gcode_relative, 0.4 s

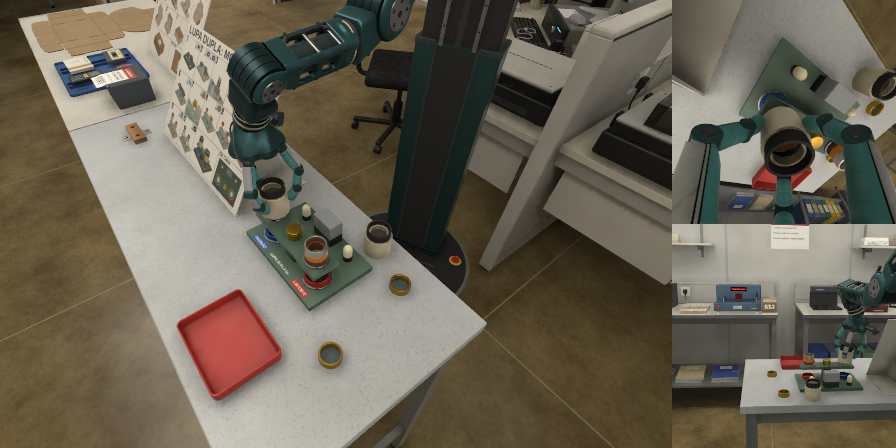R 570 -136 111, 8 24 -97, 30 92 26, 49, tips 0 -33 152, 28 16 152, -28 16 152. Base. Camera 963 222 588, -60 -34 -73, -50 87 1

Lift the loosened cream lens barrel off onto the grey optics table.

G91 G1 X-2.4 Y2.5 Z42.1 A0.0 B-0.1 C0.7 S34.4
M100 (index) -1.0 0.5 0.0
